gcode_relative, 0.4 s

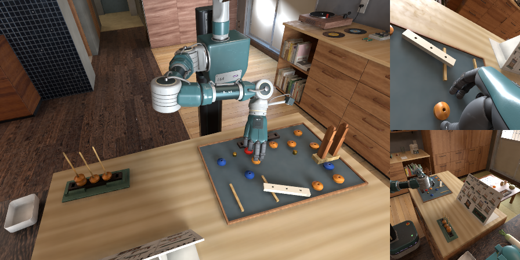R 503 -39 861, 0 1 -100, 87 -49 -1, 46, tips 15 16 125, 24 77 126, 6 77 125, -10 41 66, -21 39 60. Base. Camera 980 -398 1444, -74 20 -64, 30 95 -6

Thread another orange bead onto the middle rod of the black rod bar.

G91 G1 X1.0 Y-0.6 Z-31.2 A0.2 B-0.6 C0.0 S46.3
